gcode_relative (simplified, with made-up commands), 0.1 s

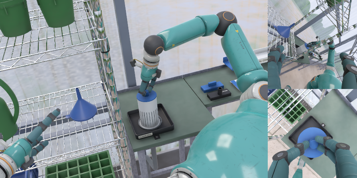R 495 -102 177, 30 1 -95, 30 -95 9, 14, tips 0 -15 144, 12 14 146, -12 17 146. L 432 348 331, 33 -94 -10, -52 -27 81, 126, tips 0 75 145, 12 -74 147, -12 -74 147. Base. Camera -234 573 858, 64 -54 -55, -70 -70 -12

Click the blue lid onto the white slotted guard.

T1 G91 G1 X0.0 Y0.0 Z0.0 A0.0 B0.0 C0.0 S17.2
T1 M100 (middle) 0.0 -1.1 0.1
